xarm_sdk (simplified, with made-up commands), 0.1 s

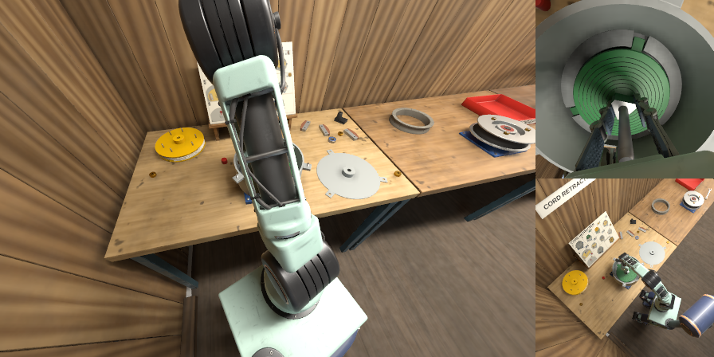R 423 -182 923, -13 -3 -99, 19 -98 1, 40. Base. Camera -14 94 1462, 54 -33 -77, -52 -85 0
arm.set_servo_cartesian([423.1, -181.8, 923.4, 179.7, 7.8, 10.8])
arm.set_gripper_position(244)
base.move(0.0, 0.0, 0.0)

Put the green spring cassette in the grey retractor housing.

arm.set_servo_cartesian([422.8, -180.4, 921.5, 179.7, 7.8, 10.8])
arm.set_gripper_position(343)
